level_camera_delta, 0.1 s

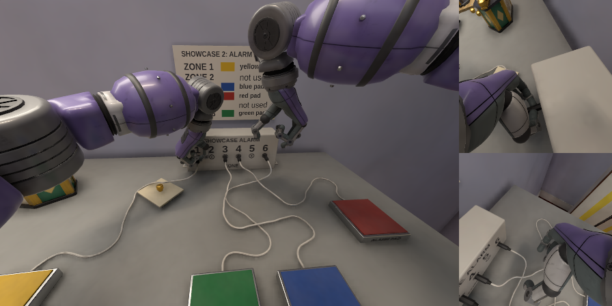R 103 147 361, -35 92 16, 94 34 7, 40, tips 15 9 115, 15 85 117, 6 44 74, -10 41 66. L -97 249 432, 31 90 30, 91 -37 19, 0, tips 15 -37 105, 19 -57 107, 6 -45 63, -10 -43 56. Base. Head -3 26. Camera 295, 0 44 90, 100 0 0

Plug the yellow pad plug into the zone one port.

R500501502500500500501t499500500m500500500r500500500 L499501511500499500500t507477485i506522483m500499501r500500501
